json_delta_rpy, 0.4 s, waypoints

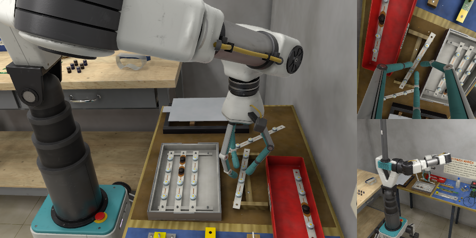R 537 -193 736, 0 0 -100, -98 20 0, 25, tips 0 -19 199, 16 10 200, -16 10 200. Camera 483 -774 1234, -12 84 -52, 99 9 -7

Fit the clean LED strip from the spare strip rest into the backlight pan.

{"arm": {"position": {"x": 0.9, "y": 0.0, "z": -9.3}, "rotation": {"roll": 0.0, "pitch": -0.1, "yaw": 0.0}, "thumb": {"thumb_x": 0.0, "thumb_y": 0.4, "thumb_z": -0.1}, "index": {"index_x": 0.4, "index_y": 0.6, "index_z": 0.3}, "middle": {"middle_x": -0.1, "middle_y": 0.4, "middle_z": 0.0}}}
